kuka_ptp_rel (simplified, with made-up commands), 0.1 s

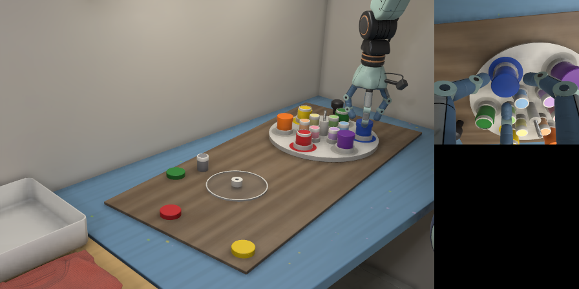R joints 32 22 116 10 34 -96, 346 -233 82, 1 0 -100, 57 82 1, 56, tips 0 -36 146, 31 18 146, -31 18 146. Torso joints 230. Base. Camera -228 1122 628, 57 -71 -41, -78 -63 1

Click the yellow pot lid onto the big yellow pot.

PTP_REL {A1 -2.15, A2 -1.69, A3 2.05, A4 -0.47, A5 -0.57, A6 2.47}
GRIP(58.0)
